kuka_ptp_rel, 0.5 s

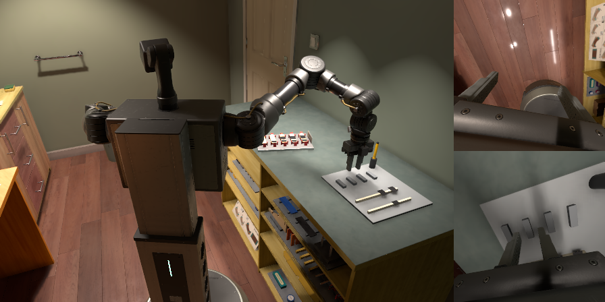R joints 111 31 97 103 68 14 -68, 250 -680 927, 0 1 -100, 38 -93 -1, 32. L joints 74 36 -94 79 -74 -10 132, 550 313 734, 0 0 -100, 0 -100 0, 110. Torso joints 695. Camera -863 -307 1650, 85 11 -51, 11 -99 -4

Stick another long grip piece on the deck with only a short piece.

R: PTP_REL {A1 2.62, A2 16.26, A3 -2.32, A4 -15.95, A5 -0.45, A6 3.06, A7 -4.69}
L: PTP_REL {A1 -0.08, A2 -0.11, A3 -0.05, A4 -0.42, A5 0.14, A6 0.12, A7 -0.30}
